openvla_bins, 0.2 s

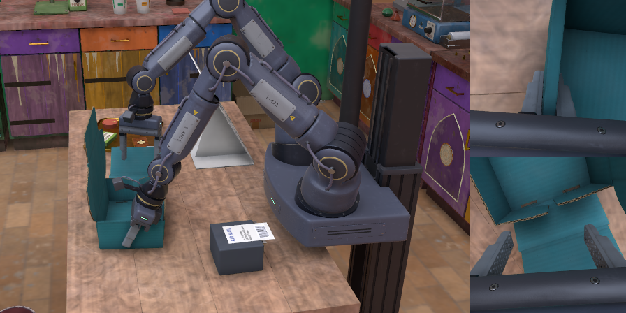R -267 1 1800, -6 93 36, -99 -11 12, 83. L -271 211 1613, -46 82 35, -10 -43 89, 9. Base. Camera 923, 2 -90 -44

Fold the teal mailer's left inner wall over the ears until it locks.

129 113 138 111 165 151 184 128 128 128 128 128 128 0 128 128 128
